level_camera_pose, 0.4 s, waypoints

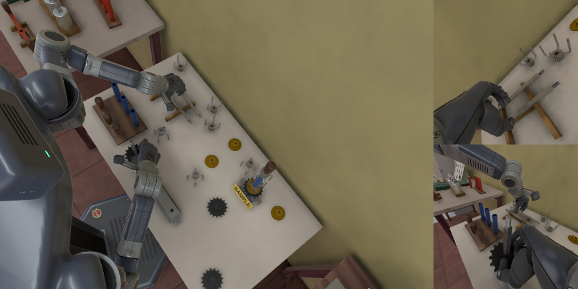R -183 1058 393, -52 83 21, 39 0 92, 13, tips 17 28 106, 17 66 108, 6 45 63, -10 42 56, -22 42 51. L -63 1128 687, -10 99 14, -80 0 -60, 30, tips 15 -24 125, 24 -70 125, 6 -69 125, -10 -40 66, -22 -39 59. Base. Camera 1946, 9 92 38, 99 -10 0
R454764348448583521539500592013t500500500i500500500m500500500r500500500l500500500 L484782422490599514420500440030t500500500i500500500m500500500r500500500l500500500 B500500500

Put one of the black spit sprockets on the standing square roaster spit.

R454783348450584522540500592000t501508497i501492497l501499501 Lm500499500
